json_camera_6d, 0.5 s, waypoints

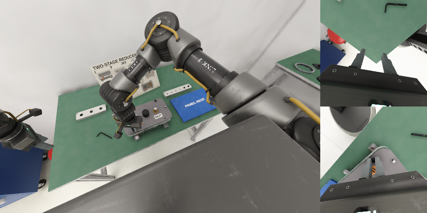R -143 126 587, 1 57 82, -100 -7 6, 11. L -496 160 465, 1 57 82, 81 48 -33, 48. Base. Camera 665, 0 -57 -82
{"right": {"position": [-0.143, 0.126, 0.587], "rotation": [-0.091, 0.820, -0.566, -0.996, -0.071, 0.057], "gripper": 0.011}, "left": {"position": [-0.496, 0.160, 0.465], "rotation": [0.581, -0.672, 0.459, 0.814, 0.475, -0.334], "gripper": 0.048}, "base": [0.000, 0.000, 0.000]}

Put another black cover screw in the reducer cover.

{"right": {"position": [-0.144, 0.127, 0.588], "rotation": [-0.956, 0.242, -0.167, -0.294, -0.784, 0.546], "gripper": 0.000}, "left": {"position": [-0.496, 0.159, 0.465], "rotation": [0.581, -0.671, 0.461, 0.814, 0.476, -0.333], "gripper": 0.048}, "base": [0.000, 0.000, 0.000]}
